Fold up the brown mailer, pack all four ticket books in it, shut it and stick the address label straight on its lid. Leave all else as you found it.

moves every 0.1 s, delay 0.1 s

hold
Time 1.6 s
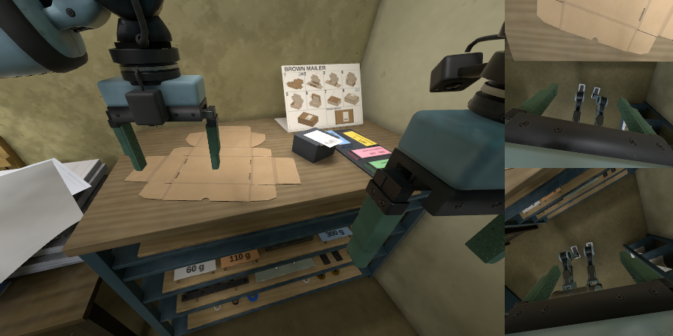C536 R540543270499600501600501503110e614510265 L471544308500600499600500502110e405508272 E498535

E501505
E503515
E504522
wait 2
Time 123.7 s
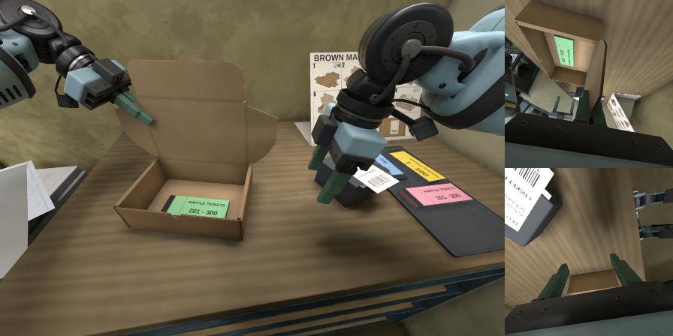C540 R535561308482598501495501400076e612525274 L447546340570571491513500599003e388527273 E499540

R561501511500496500500e532508472
R561501512500496500500
R560501512500496500500
R561502512500496499500
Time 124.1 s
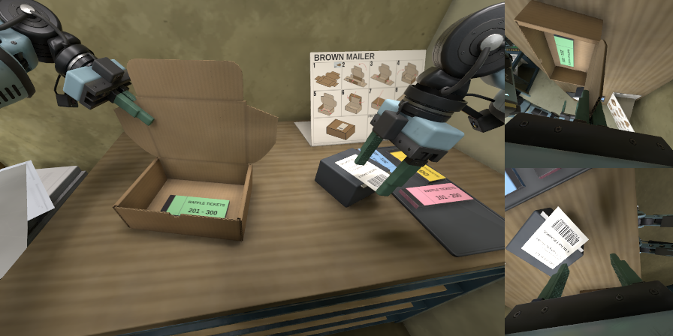C540 R562561312482598500502501400076e626529262 L447546340570571491513500599003e388527273 E499540

R561501511500496499500
R561500511500496500500e513504482
R561501512500496500500e510502485
R559503512500496499500e507503489
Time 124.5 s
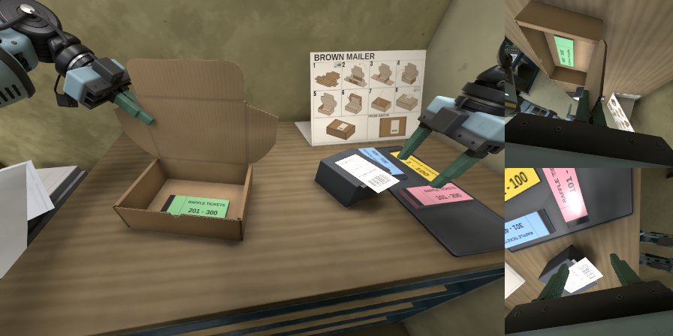C540 R589562316482598499508500400076e633532253 L447546340570571491513500599003e388527273 E499540

R555512511500496499500e505505493
R548521509500496500500
R529525506
R510522503
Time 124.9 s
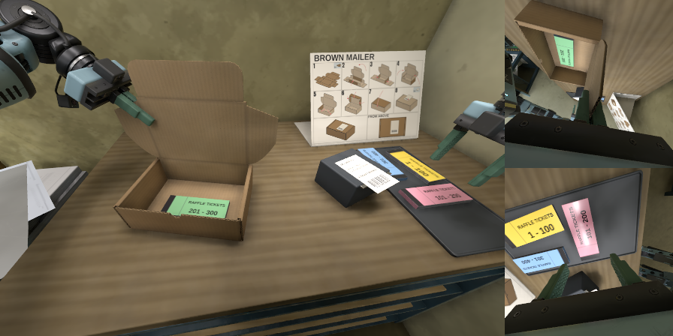C540 R613567320482598497514500401076e636535250 L447546340570571491513500599003e388527273 E499540

R501513501
hold
hold
hold
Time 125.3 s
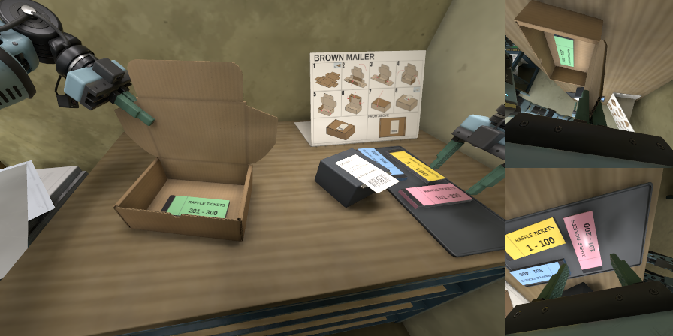C540 R616573321482598498514500401076e636537249 L447546340570571491513500599003e388527273 E499540

R500514502
R500528502
R500531501
R500524501
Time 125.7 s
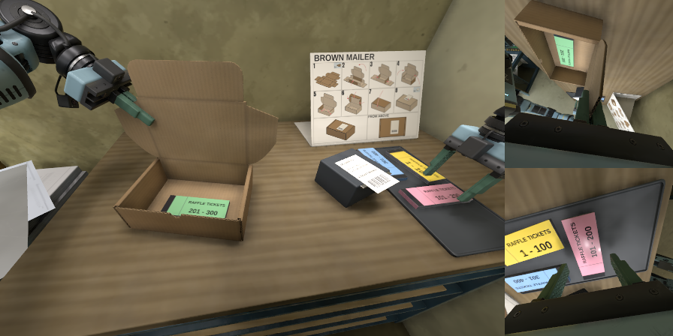C540 R616581321483598497514500401076e637539248 L447546340570571491513500599003e388527273 E499540

R500516501
R500510500
R500505500
hold
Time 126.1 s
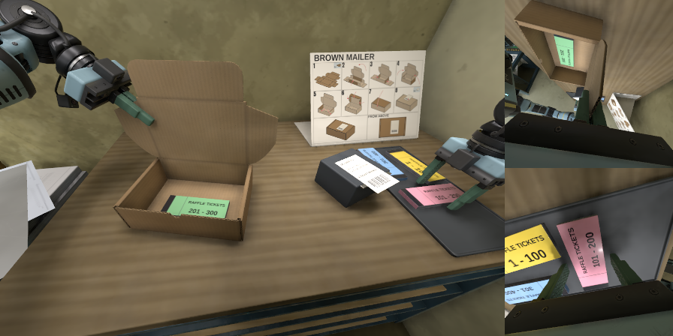C540 R616587321483598498514500401076e637541248 L447546340570571491513500599003e388527273 E499540

hold
R500500500500500500472
hold
hold
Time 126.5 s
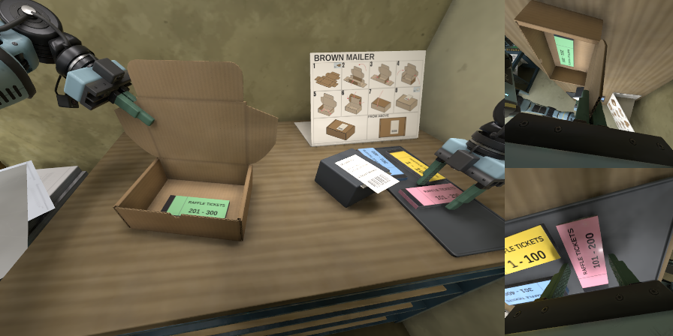C540 R616587321483598498514500401064e637542248 L447546340570571491513500599003e388527273 E499540

hold
hold
hold
R499481500500500500490
R499460500
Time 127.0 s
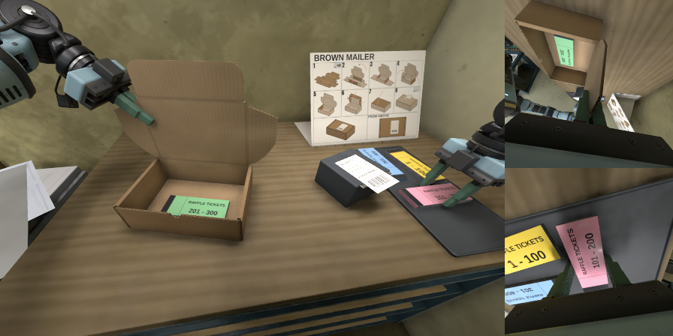C540 R616587321483598497514500401055e637542247 L447546340570571491513500599003e388527273 E499540

R497446500e495481506 Le500501500
R492446498e494480506
R474460495500502499500e494484507
R455479492500504499500
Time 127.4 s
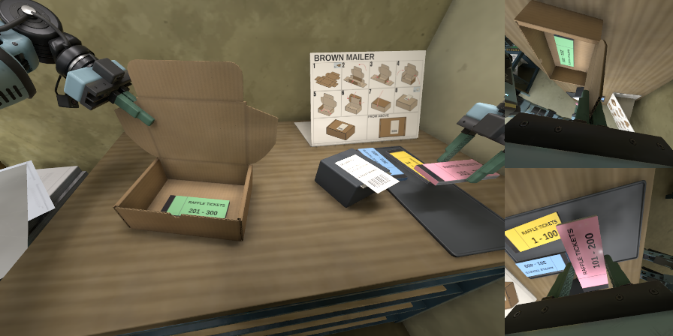C540 R613565321482598498513501401055e635535250 L447546340570571491513500599003e388528273 E499540

R444493490499504500500
R440498489499504501500
R440500489500504501500
R440500489500504500500e489493514
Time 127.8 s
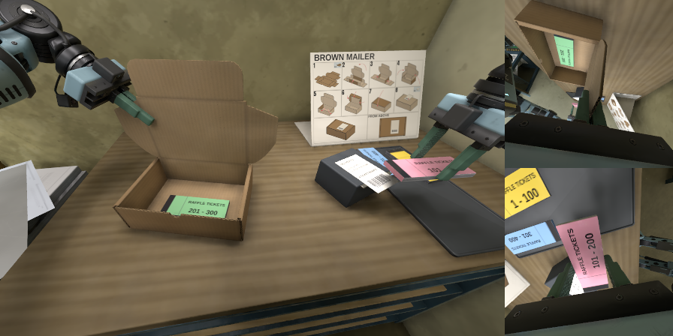C540 R589561317483599499507500400055e633532253 L447546340570571491513500599003e388527273 E499540

R440501489500504500500
R440501489500504500500
R440501490500504501500
R440500490500505501500e475490524
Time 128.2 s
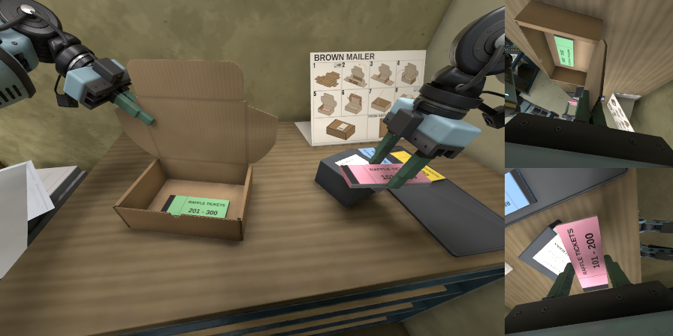C540 R563561312483599501501501400055e627529261 L447546340570571491513500599003e388527273 E499540

R440500489500505500500e472488524
R441500489500504500500e466489526
R441501492500504500500e463491526
R440501495500504501500e458489525
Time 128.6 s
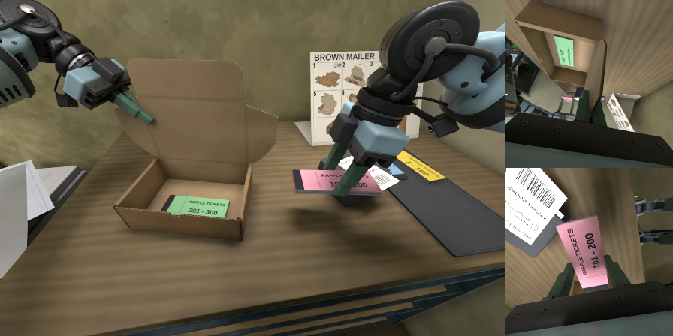C540 R537561308483599502494501400055e614525272 L447546340570571491513500599003e388527273 E499540

R440502500500504501500
R440502504500504500500
R440502506500503500500
R440502507
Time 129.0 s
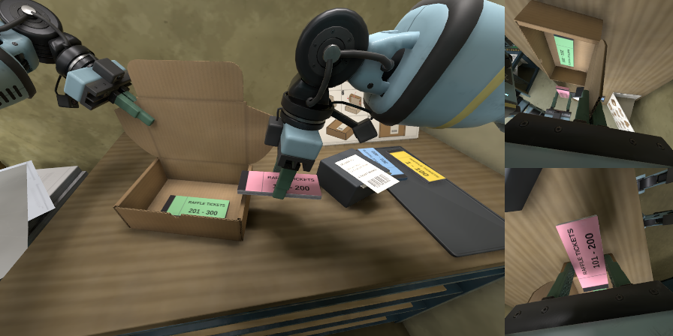C540 R510562309483599502488500401055e594521283 L447546340570571491513500599003e388528273 E499540

R440501507e443496511
R440501507e443495506
R440501507
R443506507
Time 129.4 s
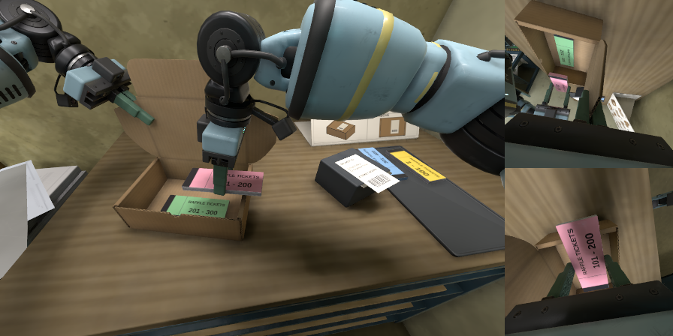C540 R484563312483599502488500401055e569519288 L447546340570571491513500599003e388527273 E499540

R458525506
R476542505
R490544503
R498536502
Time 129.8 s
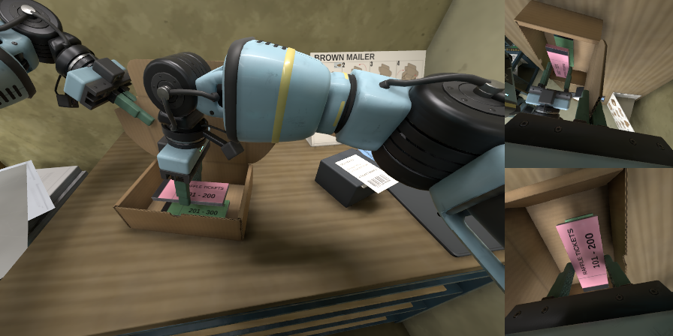C540 R468575314483599502488500401055e550525289 L447546340570571491513500599003e388527273 E499540

R501523501
R501513501500500500517
R500506500
R500502500
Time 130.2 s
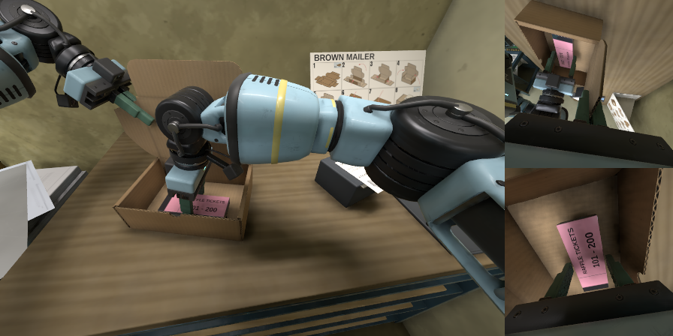C540 R468584314483599502488500401068e551531290 L447546340570571491513500599003e388527273 E499540

hold
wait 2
R500479500
R502459500
R512450498
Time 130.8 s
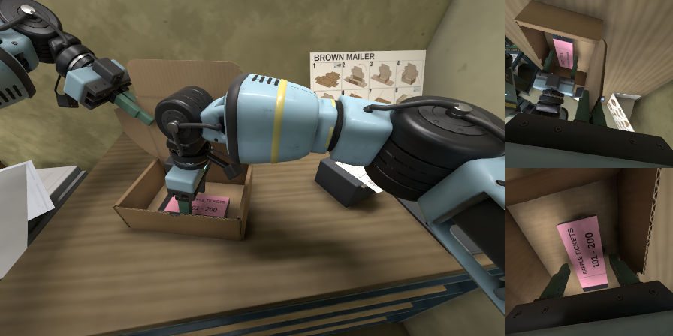C540 R468581314483599502488500401072e550529290 L447546340570571491513500599003e388527273 E499540

R526454497500500500504
R545470496e544481498
R558489494
R565499493
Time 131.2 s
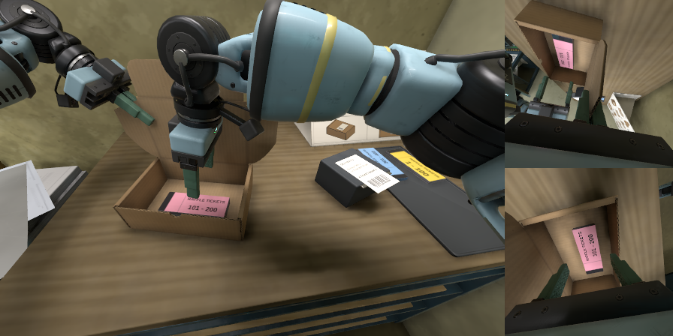C540 R479562312483598503488501401076e561519289 L447546340570571491513500599003e388527273 E499540

R565501493499501500500
R565500492499507500500
R565499493499513500500
R565499499500519499500e556501476
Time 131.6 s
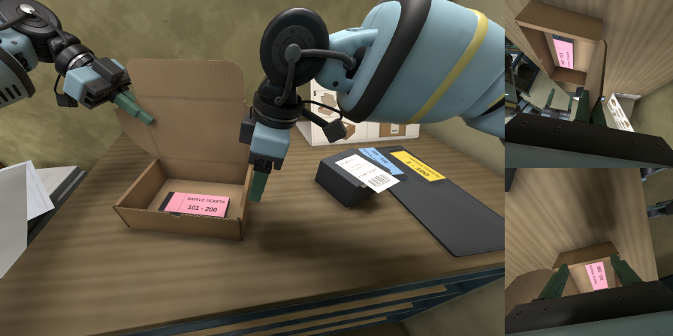C540 R507562309482598504484501401076e589520285 L447546340570571491513500599003e388527273 E499540

R564500507500523499500e550499473
R560500519499524500500
R556500531499523500500
R553501538499523500500
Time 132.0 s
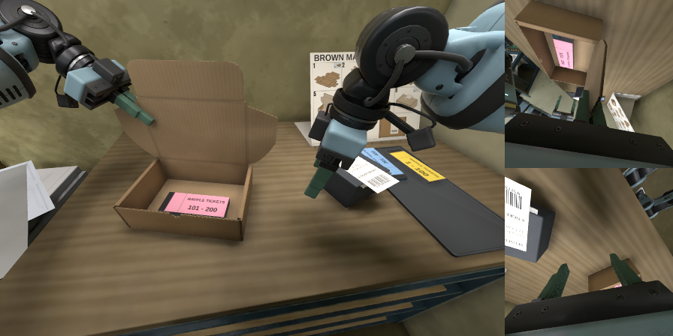C540 R534561312484598509454501411076e611522274 L447546340570571491513500599003e388528273 E499540

R553501539500523499500
R552501539500523499500
R552500539500523500500e507501494
R552500540501523500500e504499496
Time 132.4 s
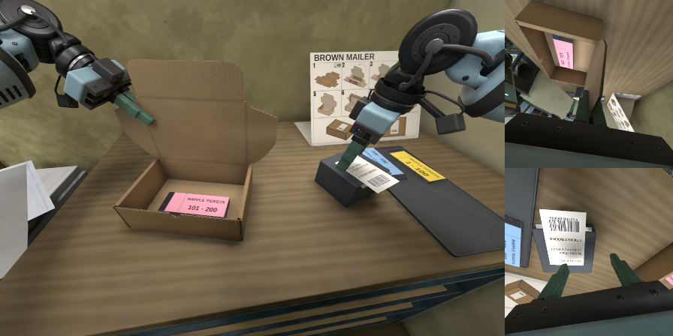C540 R558562328488598513426500432076e618525269 L447546340570571491513500599003e388527273 E499540

R552500540501523499500
R552501540501523499500
R551502539501523500500
R548510537501522500500
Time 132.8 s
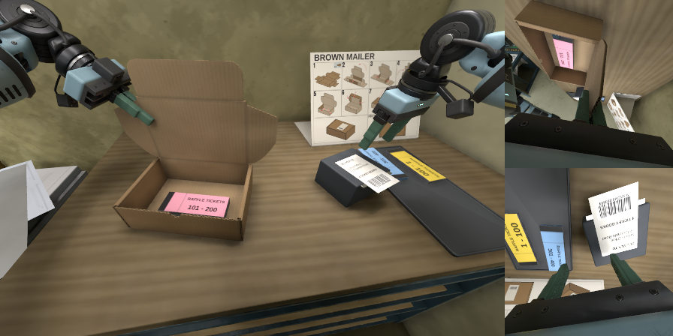C540 R581562344493598516408500462076e618525269 L447546340570571491513500599003e388527273 E499540

R542519533500520499500
R526524522500512499500
R509522510501504499500
R500513503
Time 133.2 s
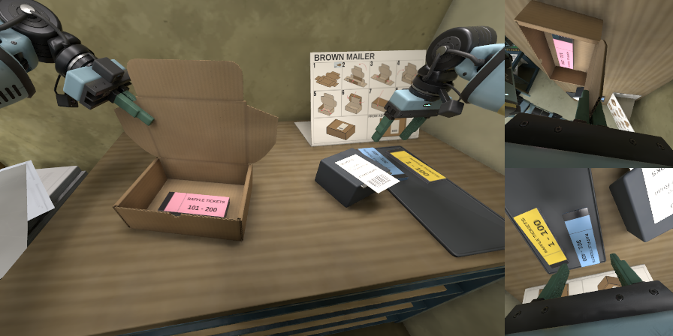C540 R599569357497599517401499488076e614528273 L447546340570571491513500599003e388527273 E499540

R499504500
hold
hold
R501510497500499500500
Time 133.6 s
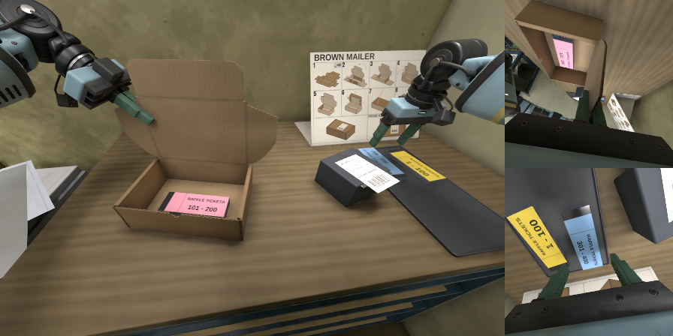C540 R599572357498598517401500488076e614530273 L447546340570571491513500599003e388527273 E499540

R502519493500497500500
R503519494
R501515499
R500516501
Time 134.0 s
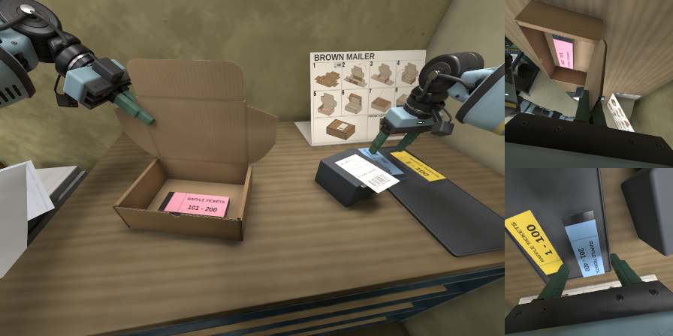C540 R600578355498598518401500486076e617532271 L447546340570571491513500599003e388527273 E499540

R500519500
R500516500
R499511500
R499505500
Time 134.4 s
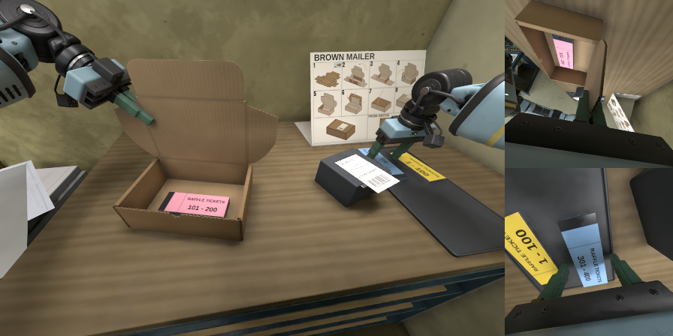C540 R600585355498598517401500486076e618535271 L447546340570571491513500599003e388527273 E499540

R500502500
hold
R500500500500500500472
hold
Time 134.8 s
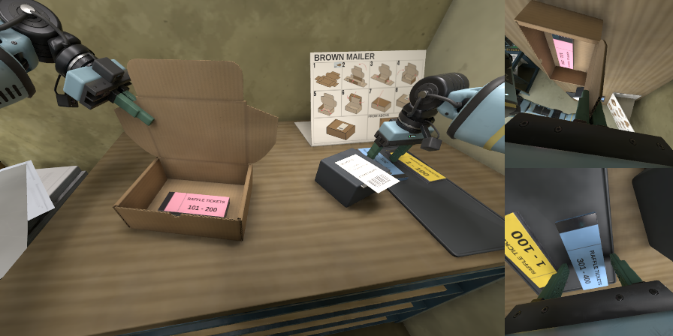C540 R600586355498598518401500486076e618536271 L447546340570571491513500599003e388527273 E499540

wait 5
R500500500500500500490
hold
hold
hold
hold
R500481500e498489501
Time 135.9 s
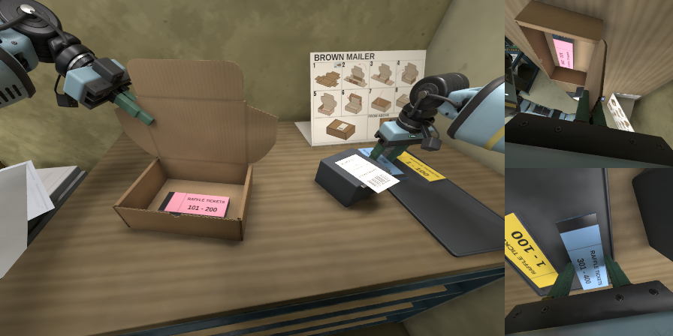C540 R600586355498598518401500486055e618536271 L447546340570571491513500599003e388527273 E499540

R500462500e495480501
R497448499
R494448495500499500500
R479460485500491500500
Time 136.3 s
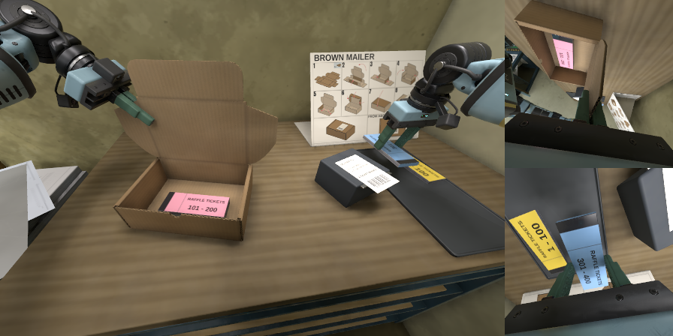C540 R599570355497598518401500486055e617530271 L447546340570571491513500599003e388527273 E499540

R463479474499483500500
R455492469500480500500
R453498467500479500500
R452501466499479500500e505498494
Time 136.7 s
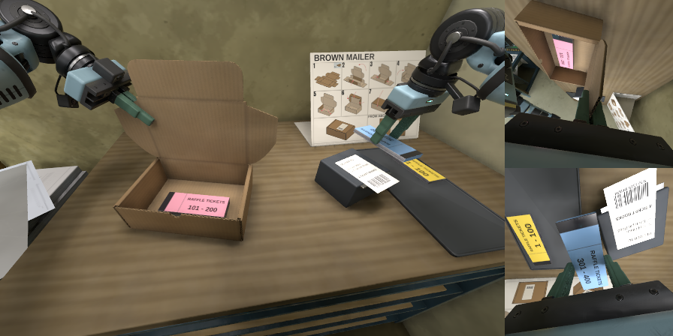C540 R583561344494598517407501462055e619525268 L447546340570571491513500599003e388527273 E499540

R452501466499479500500e501497498
R451501466499479500500e498498501
R451501466499478500500e494498505
R451501466499478500500e491497507
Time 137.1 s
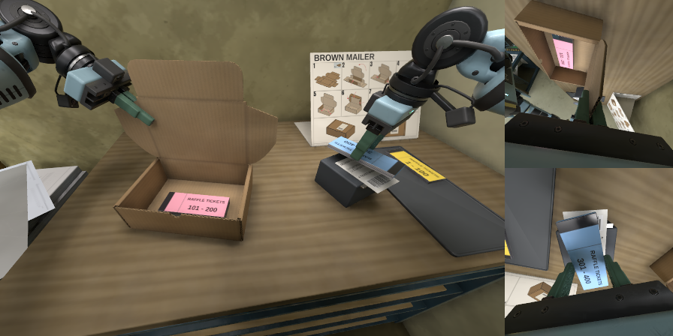C540 R562561330490598514424501435055e619524267 L447546340570571491513500599003e388527273 E499540

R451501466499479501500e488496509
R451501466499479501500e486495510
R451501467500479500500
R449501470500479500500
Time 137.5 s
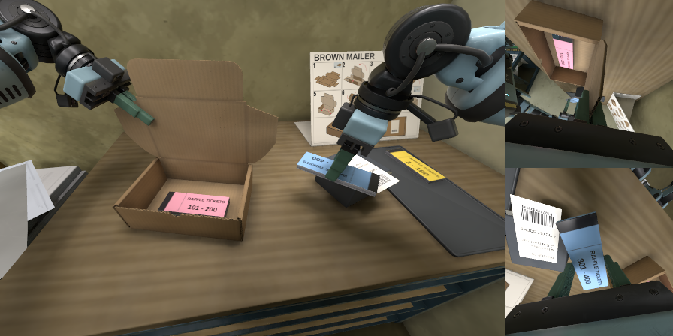C540 R541561315485598510448501415055e614522271 L447546340570571491513500599003e388527273 E499540

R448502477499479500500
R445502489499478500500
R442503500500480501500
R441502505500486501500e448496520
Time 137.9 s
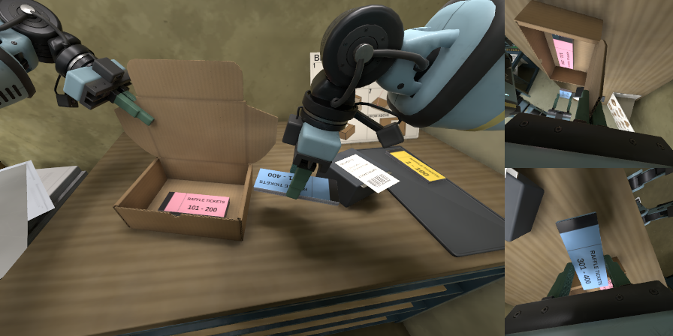C540 R517562308484599504478500402055e600521280 L447546340570571491513500599003e388527273 E499540

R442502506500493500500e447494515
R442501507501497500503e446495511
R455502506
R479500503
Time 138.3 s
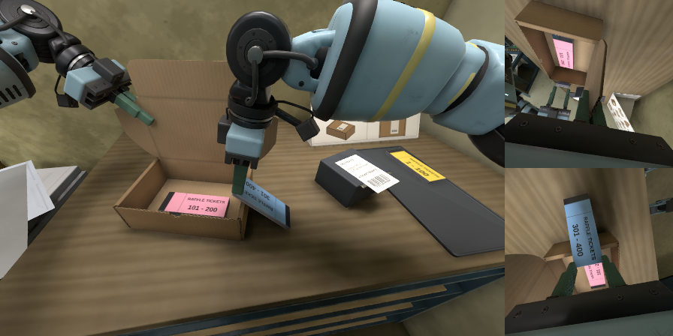C540 R493562310483599502489500401048e577519287 L447546340570571491513500599003e388527273 E499540

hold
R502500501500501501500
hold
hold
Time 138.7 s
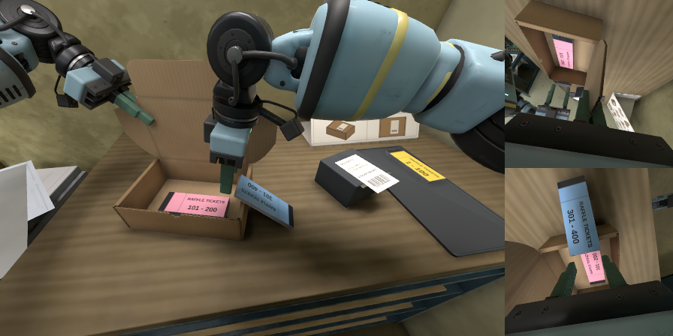C540 R490563311483598502488500401048e572519288 L447546340570571491513500599003e388527273 E499540

R515495498501500509528
R530490496502500519500
R543492496503501526500
R547499496503501529500
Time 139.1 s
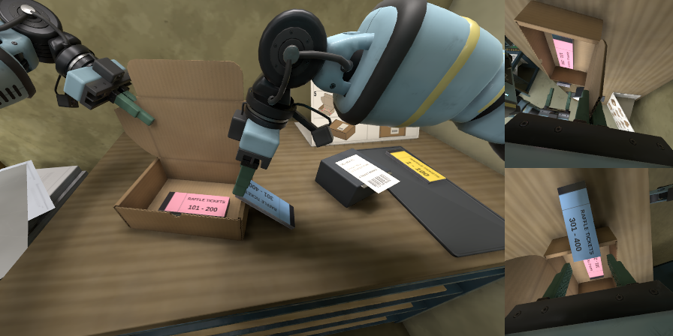C540 R498560310465594505488501401072e585522286 L447546340570571491513500599003e388527273 E499540

R546505497503500530500 L500500500
R542509498502500529500
R524513499501500519500
R505515501e514513488
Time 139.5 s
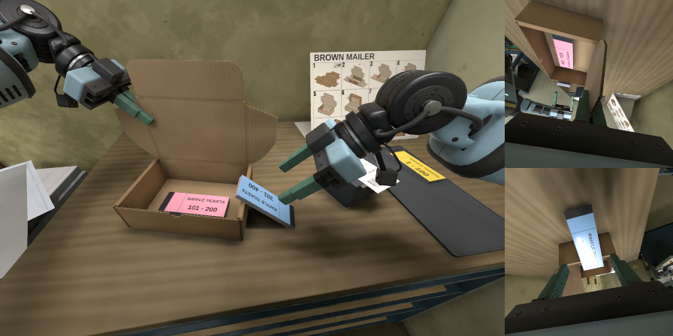C540 R517563308430571510486500401076e619541271 L447546340570571491513500599003e388527273 E499540

R496510501500500501500
hold
hold
hold
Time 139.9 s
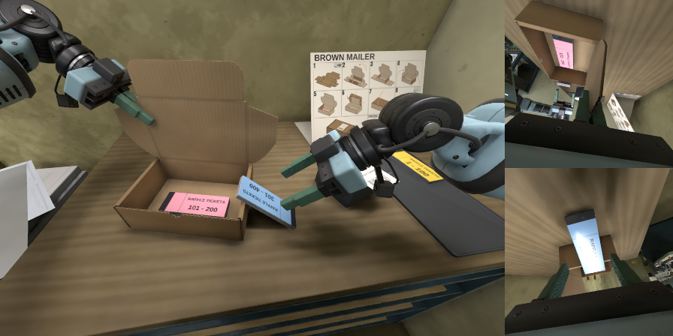C540 R517566308428569510486500401076e622545268 L447546340570571491513500599003e388527273 E499540

R492511501
R485522501
R484524501
R486519501
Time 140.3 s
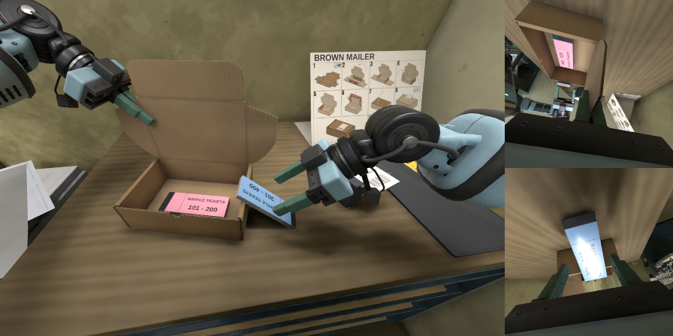C540 R513572309428569510487500401076e620546270 L447546340570571491513500599003e388527273 E499540

R490514502
R493510501
R496505500
R499502500
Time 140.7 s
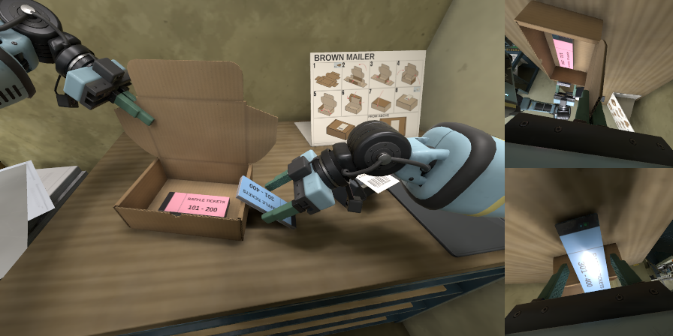C540 R509578309428569510487500401076e617549272 L447546340570571491513500599003e388527273 E499540

hold
R500500500500500500470
hold
hold
hold
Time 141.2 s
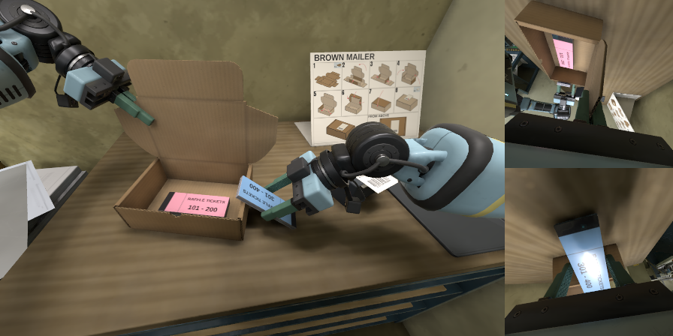C540 R509578309428569510487500401056e617550273 L447546340570571491513500599003e388527273 E499540

hold
hold
R500493500499500492500
R500485500498500484500
R499480500498499479500
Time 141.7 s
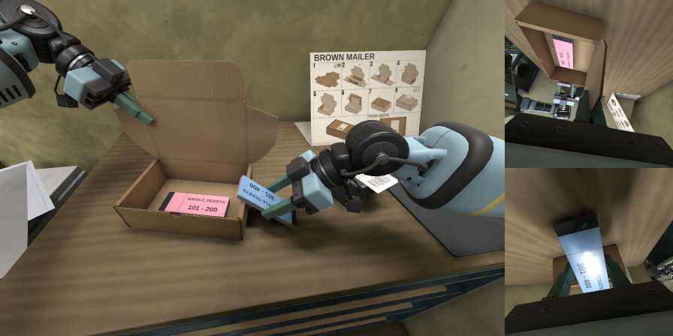C540 R509577309431572509487500401055e615548274 L447546340570571491513500599003e388527273 E499540

R500478500498499477500e468459518
R499477500498500476500
R497478500497500476500
R491481500497500478500
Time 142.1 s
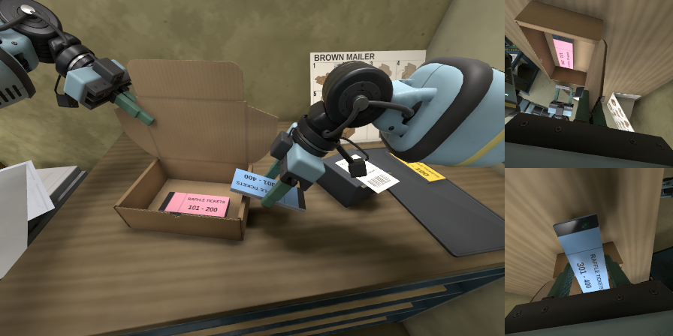C540 R508567309458591506487500401055e602531282 L447546340570571491513500599003e388527273 E499540

R482484501498499482500
R468492503499499490500
R455499505500500497500
R450503506
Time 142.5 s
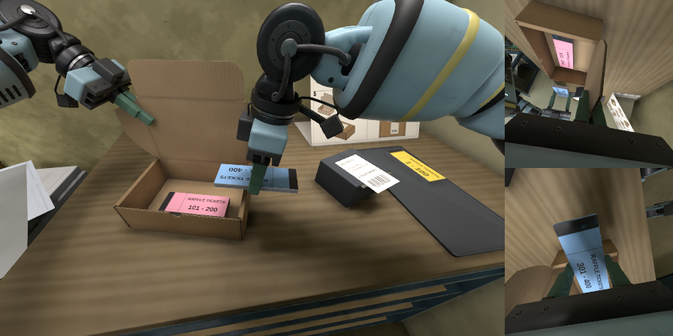C540 R500561310483598501488499401055e582521287 L447546340570571491513500599003e388527273 E499540

R449504506
R449505506e449498500
R452508505
R465522504
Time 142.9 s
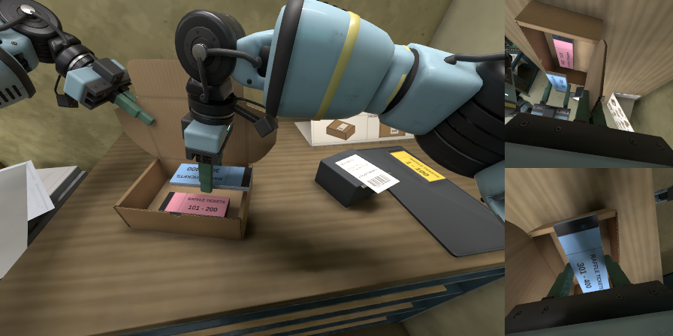C540 R479563313483599501488499401055e559520289 L447546340570571491513500599003e388527273 E499540

R481538503
R492539502
R498530501
R500520500
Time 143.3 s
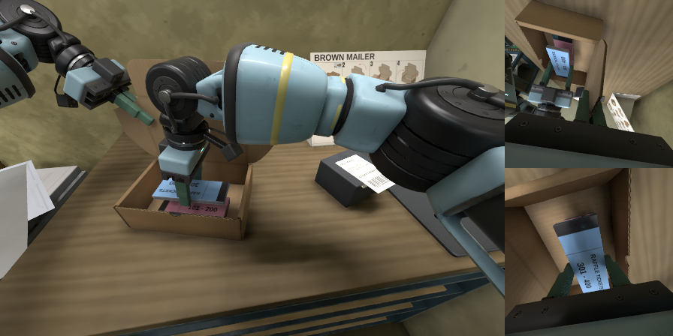C540 R468576314483599502488499401055e550526289 L447546340570571491513500599003e388527273 E499540

R501513500500500500517
hold
R500501500
R500500500
